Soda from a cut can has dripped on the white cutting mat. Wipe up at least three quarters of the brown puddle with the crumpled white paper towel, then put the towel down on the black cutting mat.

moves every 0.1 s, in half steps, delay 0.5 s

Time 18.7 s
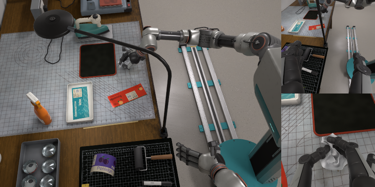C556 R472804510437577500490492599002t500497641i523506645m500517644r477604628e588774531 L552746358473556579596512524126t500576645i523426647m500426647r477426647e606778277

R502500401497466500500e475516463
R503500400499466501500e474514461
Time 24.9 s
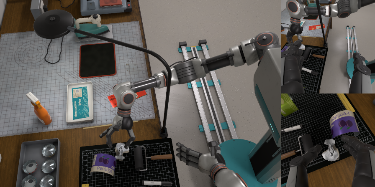C556 R474794382488577437402502521056t500474645i523541646m500548647r477604628e551763462 L552746358473555579596512524126t500576645i523426647m500426647r477426647e606778277

R494476551t500481500i500517500m500519500r500511500
R497488528t500484501i500513501m500516500r500509501
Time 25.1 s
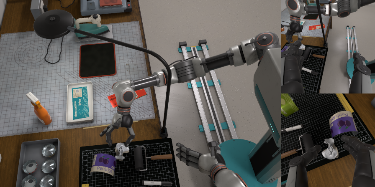C556 R474789387488577437402502521064t500464645i523542646m500545647r477583641e551762465 L552746357473555579596512524126t500576645i523426647m500426647r477426647e606778277

Rt500489501m500511500r500507501
Ri500507500r500505500
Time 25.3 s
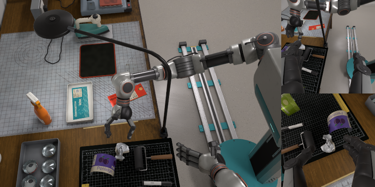C556 R473784395488577437402502521085t500449645i523552647m500552647r477559647e550760471 L552746358473555579596512524126t500576645i523426647m500426647r477426647e606778277

Rt500495499
R500500500
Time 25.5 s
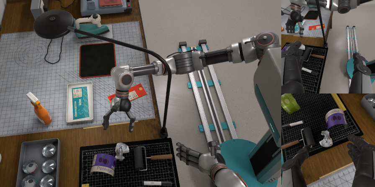C556 R472781401488577437402502521108t500438645i523562647m500563647r477564647e550760475 L552746358473555579596512524126t500576645i523426647m500426647r477426647e606778277

hold
hold
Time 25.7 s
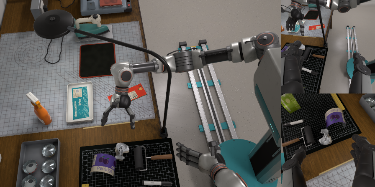C556 R472781402488577437402502521126t500429646i523570647m500573647r477571647e550759475 L552746358473555579596512524126t500576645i523426647m500426647r477426647e606778277

hold
hold
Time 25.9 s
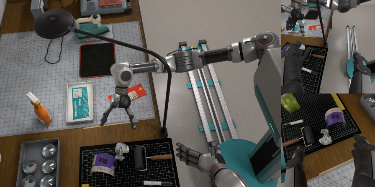C556 R472781402488577437402502520126t500427646i523573647m500574647r477573647e550759475 L552746357473555579596512524126t500576645i523426647m500426647r477426647e606778277

hold
hold
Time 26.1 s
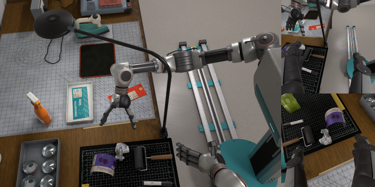C556 R472781402488577437402502520126t500425645i523574647m500574647r477573647e550759475 L552746358473556579596512524126t500576645i523426647m500426647r477426647e606778277

hold
hold
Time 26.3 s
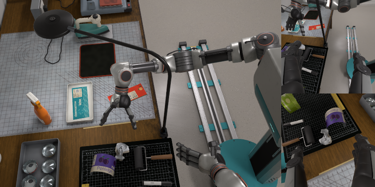C556 R472781402488577437402502520126t500424645i523574647m500574647r477573647e550759475 L552746358473556579596512524126t500576645i523426647m500426647r477426647e606778277

hold
hold
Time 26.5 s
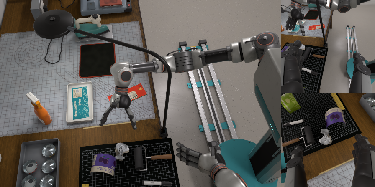C556 R472781402488577437402502520126t500424645i523574647m500574647r477573647e550759475 L552746358473556579596512524126t500576645i523426647m500426647r477426647e606778277

hold
hold
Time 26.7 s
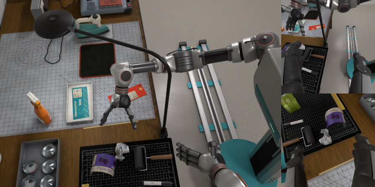C556 R472781402488577437402502520126t500424645i523574647m500574647r477573647e550759475 L552746358473556579596512524126t500576645i523426647m500426647r477426647e606778277

hold
hold
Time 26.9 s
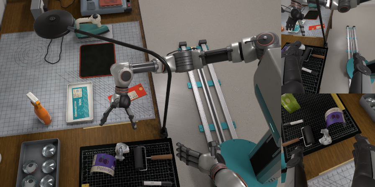C556 R472781402488577437402502520126t500424645i523574647m500574647r477573647e550759475 L552746358473556579596512524126t500576645i523426647m500426647r477426647e606778277

hold
hold
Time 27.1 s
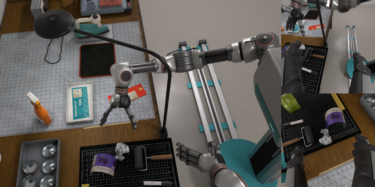C556 R472781402488577437402502520126t500424645i523574647m500574647r477573647e550759475 L552746358473556579596512524126t500576645i523426647m500426647r477426647e606778277

done
